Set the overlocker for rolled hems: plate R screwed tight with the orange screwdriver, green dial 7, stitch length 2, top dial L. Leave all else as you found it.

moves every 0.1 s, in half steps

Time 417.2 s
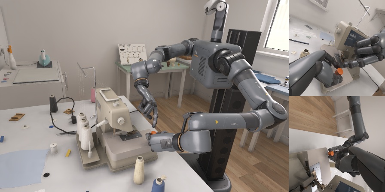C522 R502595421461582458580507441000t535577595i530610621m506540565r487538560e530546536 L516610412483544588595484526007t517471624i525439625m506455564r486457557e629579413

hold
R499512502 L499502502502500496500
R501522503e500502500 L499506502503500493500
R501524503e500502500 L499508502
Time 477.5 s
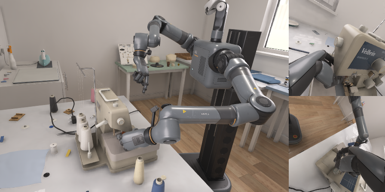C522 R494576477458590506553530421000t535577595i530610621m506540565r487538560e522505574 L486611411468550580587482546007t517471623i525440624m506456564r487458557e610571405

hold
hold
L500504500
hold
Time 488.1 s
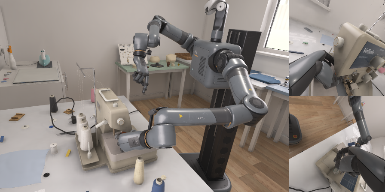C522 R493576476458590506553530421000t535577595i530610621m506540565r487538560e522505574 L486611410479549585592481534010t516473623i525438624m506455564r486457557e604572405

L499498502498494499500t501502500i500498500
L502498501498486499500t501505500i501494500m500500502r500501501
L504498500500476500500t501506500i500493500m500501505r500501505e534474490
L506498501500468500500m500500506r500503507
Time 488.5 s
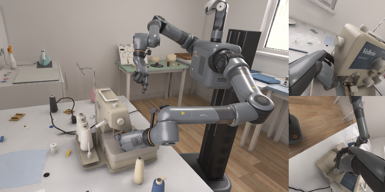C522 R493576476458590506553530421000t535577595i530610621m506540565r487538560e522505574 L486611410468549581587481546018t516478623i525432624m506456567r487458560e608569404

L506498501498466499500t500501501m500500506r500502507
L504500502498470499500m500500506r500501505
L504502497500472500500e509442486
L503502499500476500500m500500503
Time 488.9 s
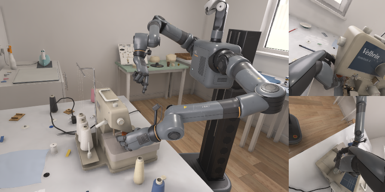C522 R493576476458590506553530421000t535577595i530610621m506540565r487538560e522505574 L486611410451550572575481564019t516478624i526430624m506456574r487460566e613557401

L503500508502478501500r500500501
L503498512502478501500e538576523
L505498503502474501500
L505498498501472503500
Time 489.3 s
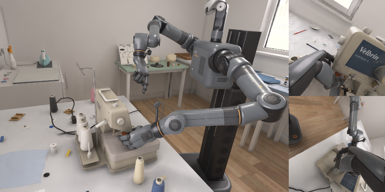C522 R494576476458590506553530421000t535577595i530610621m506540565r487538560e522505574 L487611411440549563563481575019t516478624i526430624m506456575r487460567e620567404

L504500497499472502500
L500500500500482500500
L500498500500494500500
hold
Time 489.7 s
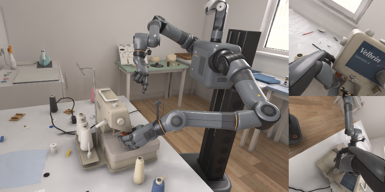C522 R493576476458590506553530421000t535577595i530610621m506540565r487538560e522505574 L487611411434549556555481581019t516478624i526430624m506456575r487460567e623580412

hold
hold
hold
L499500502500492500500t501493500i500503501
L499500502500486500500
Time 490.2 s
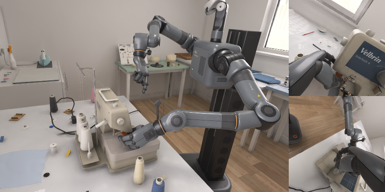C522 R493576476458590506553530421000t535577595i530610621m506540565r487538560e522505574 L487611411432549555553481583017t517477624i526431625m506456575r487460567e623582413

L501500503500484500500t500494499i499504500
L501500503500482500500t500499499i499507499
L501500503500486500500
L499500502500492500500t500502500i500505500
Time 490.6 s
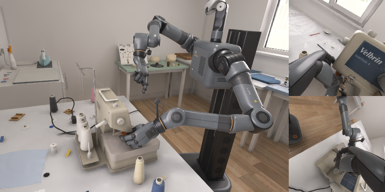C522 R493576476458590506553530421000t535577595i530610621m506540565r487538560e522505574 L487611411427549547543481588010t517473623i525438625m506456575r487460567e623590419

Li500504500
Lt501496499i500504499
Lt501486496i499512495m500500497r500500497
Lt502477493i498519491
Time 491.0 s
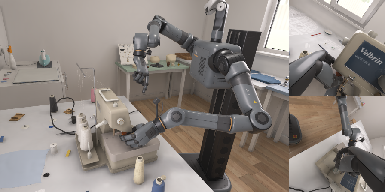C522 R493576476458590506553530421000t535577595i530610621m506540565r487538560e522505574 L487611411426549546542481589008t516473623i525440624m506456574r487460566e623591420

L500502500t502483495i499514494m500500497r500500497
L501502498500502500500t503491498i500507497m500500497r500500497
L501502498m500500497r500500497
Lm500500497r500500497
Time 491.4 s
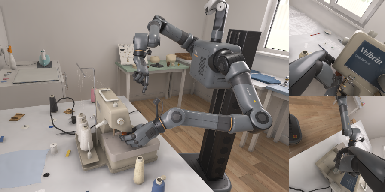C522 R494576476458590506553530421000t535577595i530610621m506540565r487538560e522505574 L487611411426549547543481588008t516472623i525440624m506456570r487460562e623590419

Lm500500497r500500497
Lt501491498m500500497
Lm500500497r500499497
hold
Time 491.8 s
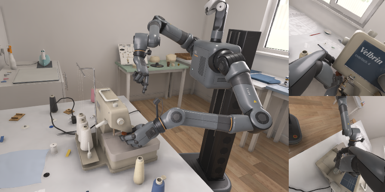C522 R493576477458590506553530421000t535577595i530610621m506540565r487538560e522505574 L487611411426549547543481588008t516472623i525440624m506456566r487459559e623590419

Lm500500497
Lm500499498r500499499
L500502500500502500500
L498502499500514500500
L497502496500526500500
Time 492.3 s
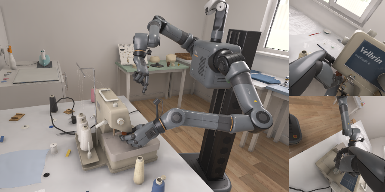C522 R494576477458590506553530421000t535577595i530610621m506540565r487538560e522505574 L487611411428549549546481586008t516472623i525440624m506455563r487458557e623588417

L497502496500530500500t502488497i499510497r500499500
L497502496500526500500t502485496i499512496
L497502496500516500500t503483495i499514494
Lt503481494i499516493
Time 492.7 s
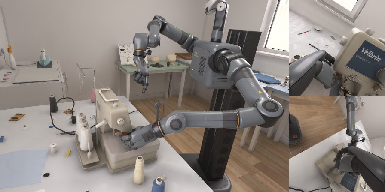C522 R494576476458590506553530421000t535577595i530610621m506540565r487538560e522505574 L486611411438549561561481577008t516472623i525441624m506455563r486457557e621574408

Lt503478493i499518492
Lt503477493i498519492
hold
L500502500
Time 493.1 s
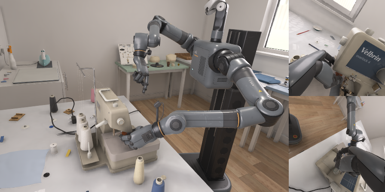C522 R494576477458590506553530421000t535577595i530610621m506540565r487538560e522505574 L487611411438549562562481576007t516471623i525441624m506455563r486457557e621574408

hold
hold
L498502499500510500500e490458480
L496504500500518500500e475420464
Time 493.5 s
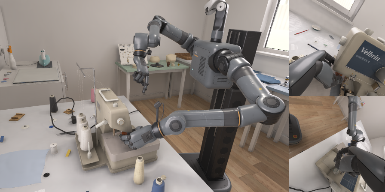C522 R494576477458590506553530421000t535577595i530610621m506540565r487538560e522505574 L486611411441549565565481573007t516471623i525441624m506455563r486457557e620571406

L495504502500522500500
L496504500498520499500
L500502496498512499500
hold
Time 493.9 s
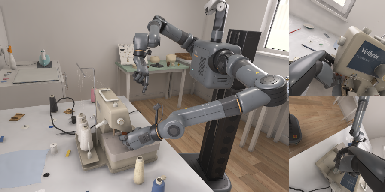C522 R493576477458590506553530421000t535577595i530610621m506540565r487538560e522505574 L486611411449549571573482566007t516471623i525441624m506455563r486457557e612549400

hold
hold
hold
hold
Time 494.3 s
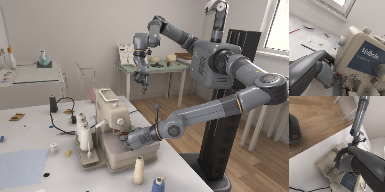C522 R494576477458590506553530421000t535577595i530610621m506540565r487538560e522505574 L486611411449549571573482566007t516471623i525441624m506455563r486457557e611548399

hold
Le504514502
Le512524503
Le517538506
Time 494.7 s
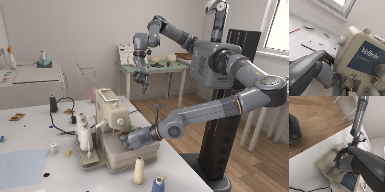C522 R494576477458590506553530421000t535577595i530610621m506540565r487538560e522505574 L486611411449549571573482566007t516471623i525441624m506455563r486457557e612550400

Le518548509
Le516556512
L498504499e515562516
L499504497501510498500e504540511
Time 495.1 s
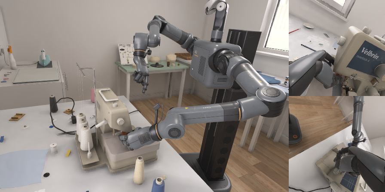C522 R494576477458590506553530421000t535577595i530610621m506540565r487538560e522505574 L486611411449549571573481565007t516471623i525441624m506455563r486457557e616561402

L497504496501522498500e487536509
L494504499500532500500
L494504499500538500500
L494504499500538500500
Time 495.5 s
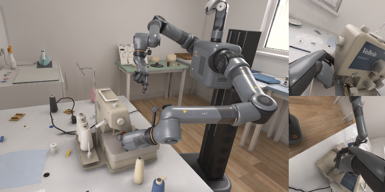C522 R494576477458590506553530421000t535577595i530610621m506540565r487538560e522505574 L486611410467549581586481547007t516471623i525441624m506455563r486457557e611569404

L494502499500534500500
L497502501500522500500
L497502501
Lt505477492
